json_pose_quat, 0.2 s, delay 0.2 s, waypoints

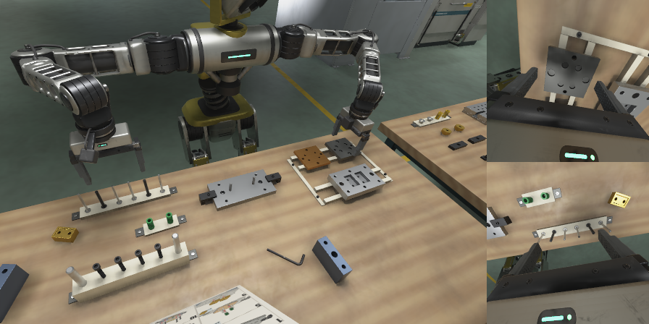R 320 -410 157, 0 0 -100, 0 -100 0, 110. L 340 347 52, 0 0 -100, 100 -2 0, 110. Base. Camera 813 -338 627, -62 35 -70, 42 90 8
{"right": {"position": [0.320, -0.410, 0.157], "rotation": [0.000, -1.000, 0.000, 0.000], "gripper": 0.110}, "left": {"position": [0.340, 0.347, 0.052], "rotation": [0.002, -0.715, -0.699, 0.000], "gripper": 0.110}, "base": [0.000, 0.000, 0.000]}

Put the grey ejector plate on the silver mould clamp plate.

{"right": {"position": [0.321, -0.409, 0.157]}, "left": {"position": [0.343, 0.345, 0.036], "rotation": [-0.002, -0.718, -0.696, 0.002]}}
